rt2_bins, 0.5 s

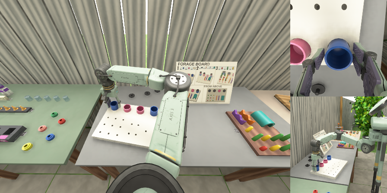R 700 208 57, 0 0 -100, 18 98 0, 60. Base. Head 0 42. Camera 239 0 554, 74 0 -67, 0 -100 0

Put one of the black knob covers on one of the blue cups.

0 149 114 174 128 128 128 183 128 128 128 128 128
